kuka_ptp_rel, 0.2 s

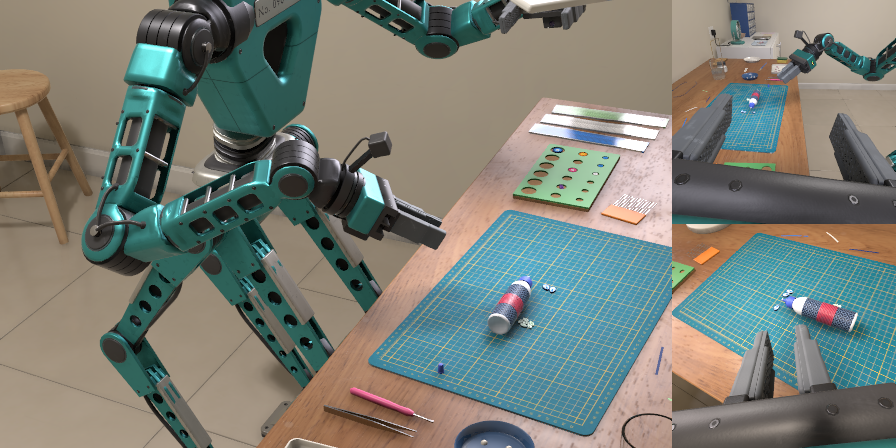R joints 0 44 9 122 -116 61 -16, 477 -282 109, 73 44 -52, 54 -84 4, 23. L joints 35 39 -6 91 -55 86 -68, 465 191 246, 2 -100 -7, -98 -1 -18, 94. Torso joints 97. Camera 950 -1405 830, -42 76 -50, 89 46 -5

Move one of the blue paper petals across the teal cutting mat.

R: PTP_REL {A1 12.51, A2 -2.94, A3 -12.24, A4 -5.04, A5 -11.21, A6 6.04, A7 10.71}
L: PTP_REL {A1 0.00, A2 0.03, A3 0.03, A4 0.05, A5 0.02, A6 -0.01, A7 0.05}
